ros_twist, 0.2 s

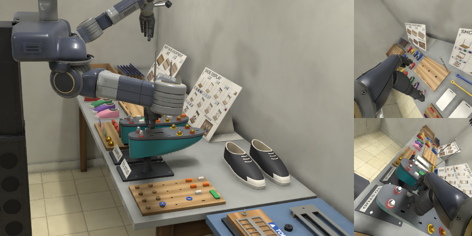R 392 16 168, -1 2 -100, 2 100 2, 8, tips 18 30 106, 18 64 108, 6 44 74, -10 41 66, -21 40 59. L 540 559 428, -1 0 -100, -34 -94 0, 96, tips 15 12 123, 21 -106 124, 4 -106 125, -13 -107 122, -28 -104 102. Base. Camera -43 -1451 753, 33 88 -33, 94 -33 6

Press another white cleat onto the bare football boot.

right_twist: {linear: {x: 0.051, y: -0.107, z: 0.042}, angular: {x: 0.02, y: 0.00, z: 0.00}}
right_gripper: {position: 0.009}
right_thumb: {thumb_x: 0.000, thumb_y: 0.000, thumb_z: 0.000}
right_index: {index_x: 0.000, index_y: 0.000, index_z: 0.000}
right_middle: {middle_x: 0.000, middle_y: 0.000, middle_z: 0.000}
right_ring: {ring_x: 0.000, ring_y: 0.000, ring_z: 0.000}
right_little: {little_x: -0.001, little_y: -0.005, little_z: 0.006}
left_twist: {linear: {x: 0.000, y: 0.000, z: 0.000}, angular: {x: 0.00, y: 0.00, z: 0.00}}
left_gripper: {position: 0.096}
left_thumb: {thumb_x: 0.000, thumb_y: 0.000, thumb_z: 0.000}
left_index: {index_x: 0.000, index_y: 0.000, index_z: 0.000}
left_middle: {middle_x: 0.000, middle_y: 0.000, middle_z: 0.000}
left_ring: {ring_x: 0.000, ring_y: 0.000, ring_z: 0.000}
left_little: {little_x: 0.000, little_y: 0.000, little_z: 0.000}
cmd_vel: {linear: {x: 0.000, y: 0.000}, angular: {z: 0.00}}
